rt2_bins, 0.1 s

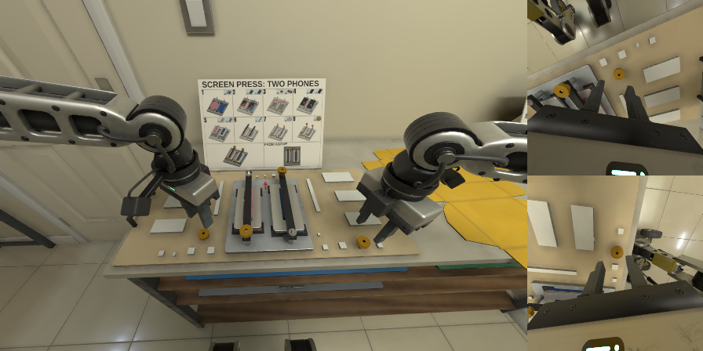R 322 -236 901, 0 0 -100, -94 -33 -1, 38. L 351 128 916, 0 -1 -100, 56 83 -1, 38. Base. Camera 124 -3 1229, 75 -2 -66, -3 -100 0

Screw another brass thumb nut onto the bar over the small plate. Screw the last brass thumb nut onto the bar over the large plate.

0 127 128 123 127 128 128 168 128 130 121 128 128 130 168 128 128 128
